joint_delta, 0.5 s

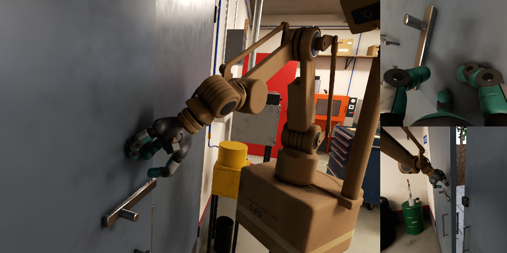R joints -15 23 118 -35 59 83, 689 71 1410, 62 -34 -71, 31 -72 62, 45, tips 0 -33 120, 29 17 119, -29 17 119. Torso joints 390. Camera 839 543 1610, -47 -85 -23, -88 47 6

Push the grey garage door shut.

R548540482517479413501t500499500i500500501m500500501
